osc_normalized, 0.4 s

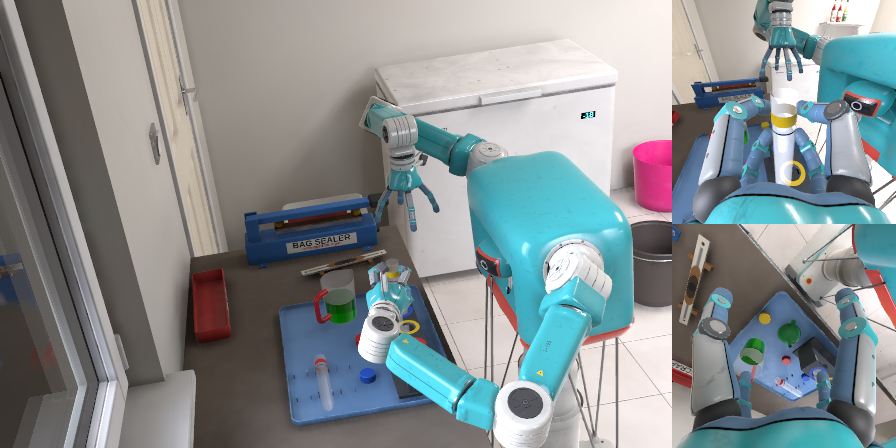R 288 -186 235, 0 0 -100, 0 100 0, 126, tips 0 -73 123, 72 0 123, 0 72 123, -72 0 123. L 383 116 254, -32 -95 -1, -68 22 70, 36, tips 0 24 122, 24 0 123, 0 -25 123, -24 0 122. Base. Camera 594 1506 1134, -7 -88 -47, -98 14 -11

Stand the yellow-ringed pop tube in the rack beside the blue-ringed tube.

[0.000, 0.000, 0.000, 0.000, 0.000, 0.000, -1.00, 0.000, 0.000, 0.000, 0.000, 0.000, 0.000, 0.000, 0.000, 0.000, 0.000, 0.000, 0.000, -0.142, -0.124, -0.037, 0.000, 0.000, 0.000, 0.68, 0.000, 0.000, 0.000, 0.000, 0.000, 0.000, 0.000, 0.000, 0.000, 0.000, 0.000, 0.000, 0.000, 0.000, 0.000]
